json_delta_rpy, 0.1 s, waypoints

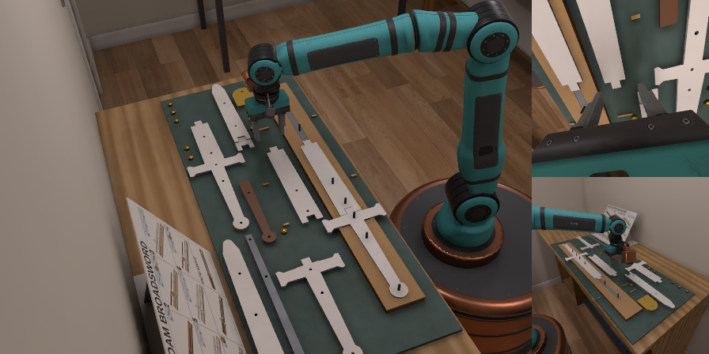R 675 -70 94, 0 1 -100, 98 19 0, 61. Base. Camera 812 1183 1167, -7 -71 -70, -99 15 -5

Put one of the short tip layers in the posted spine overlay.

{"arm": {"position": {"x": 52.9, "y": -74.0, "z": -2.4}, "rotation": {"roll": -0.3, "pitch": -0.3, "yaw": 0.1}}, "base": {"forward": 0.1, "left": 0.0, "turn_left": 0.0}}
